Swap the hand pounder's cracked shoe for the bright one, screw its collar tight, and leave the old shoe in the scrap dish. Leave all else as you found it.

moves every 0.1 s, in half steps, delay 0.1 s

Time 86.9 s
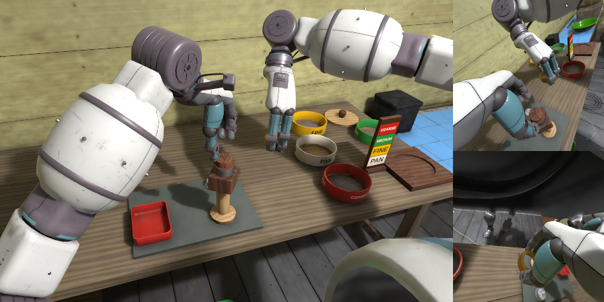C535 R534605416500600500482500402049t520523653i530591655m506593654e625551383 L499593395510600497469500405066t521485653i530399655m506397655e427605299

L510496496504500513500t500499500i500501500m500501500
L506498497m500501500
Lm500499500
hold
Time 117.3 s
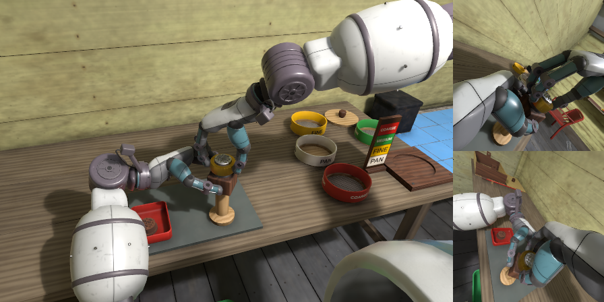C535 R499607393500600500417500555051t521522653i530593655m506593654e633527380 L498619395592526471470500405052t522479653i531407655m505406655e465654285

R497500503501598499500t501510499m500496499
R497500503501608499500
R499498501501614499500
R499500501501618499500e380496480
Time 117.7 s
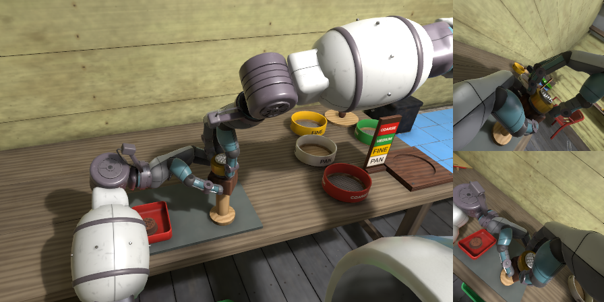C535 R499607393499600499461501592051t522522653i530592655m506593654e624534381 L498619395592526471470500405052t522479653i531407655m505406655e465654285

R500500503503618497500
R500500503502618496500e382518473
R501500501500616497500e391530473
R503498500500616497500e398528469
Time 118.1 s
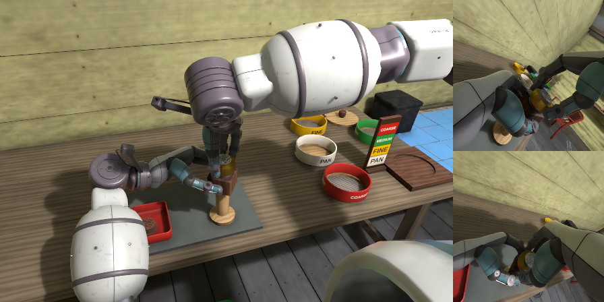C535 R498607394498600500540501592051t522522653i530592655m506593654e602536377 L498619395592526471470500405052t522479653i531407655m505406655e465654285

R504500499499602496500t501505500i500497500m500498500e414502466 Le499502501
R501498499499582496500t501500500i500501500m500501500e431476466 Le499500501
R501498499500552497500t500499500e456474476
Ri500501500m500501500
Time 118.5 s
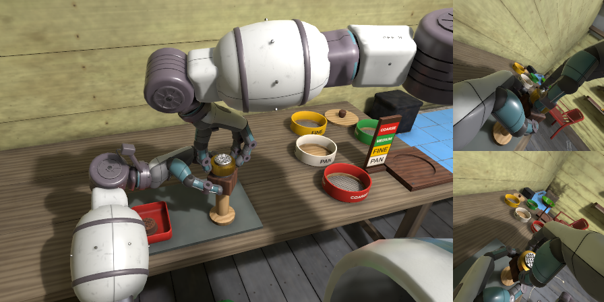C535 R499607395499600500590500544052t522521654i531593655m506594654e586537371 L498619395592526471470500405052t522479653i531407655m505406655e465654285

Rt500499500i500501500m500501500
Rt500499500i500502500m500502500
Rt500495500i500506500m500505500
hold
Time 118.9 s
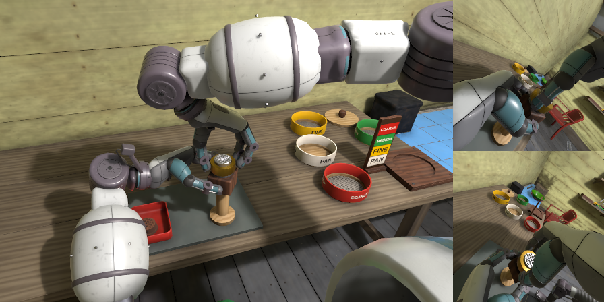C535 R499607395500600501594500535055t522519654i530595655m506595654e583535370 L498619395592526471470500405052t522479653i531407655m505406655e465654285

R499500499500480500500t500497500 Lt502468492i499521495m501512496
R499500499499456499500i499501500
R499500499499424499500t500501500e552490520
R500500497499402501500e578508534
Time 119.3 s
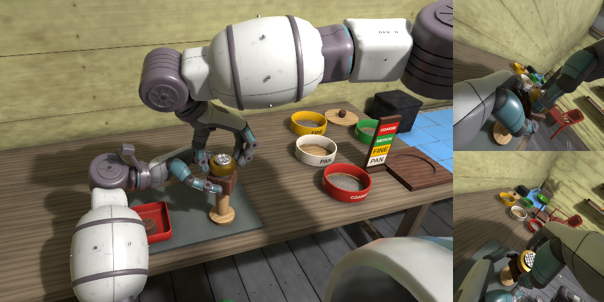C535 R499607394501600500588499548064t522515654i530600655m506599654e585534371 L498619395592526471470500405052t522479653i530407655m505407655e465654285

R500500497499388501500e599512539
R502500496500384500500e613530542
R500498497501382501500e622550540
R502500496500384503500e626562536
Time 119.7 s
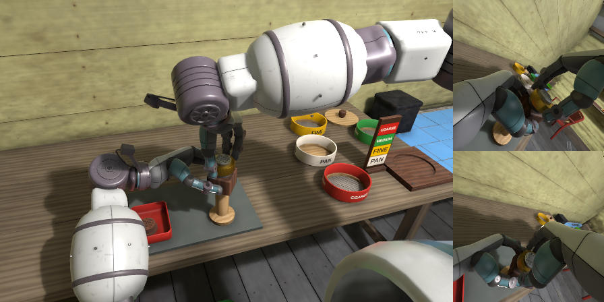C535 R499607394501600500534500594063t522516654i530600655m506600654e602536377 L498619395592526471470500405052t522479653i530408655m505407654e465655285

R504500499499384501500
R504500496499384501500e620534517
R503498497499388501500e604522510
R503500497497394503500e583484502
